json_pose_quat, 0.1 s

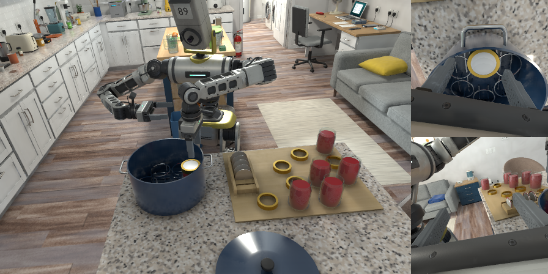R 298 -91 1128, -16 99 0, 99 16 1, 104. L 510 87 1096, 1 0 -100, 100 0 1, 77. Base. Camera 1315 364 1664, -82 -24 -53, -24 97 -7
{"right": {"position": [0.298, -0.091, 1.128], "rotation": [0.538, -0.454, -0.540, -0.461], "gripper": 0.104}, "left": {"position": [0.510, 0.087, 1.096], "rotation": [0.002, 0.708, 0.707, 0.002], "gripper": 0.077}, "base": [0.000, 0.000, 0.000]}

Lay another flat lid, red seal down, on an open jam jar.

{"right": {"position": [0.298, -0.090, 1.128]}, "left": {"position": [0.480, 0.124, 1.095], "rotation": [-0.004, 0.812, 0.584, 0.001]}}
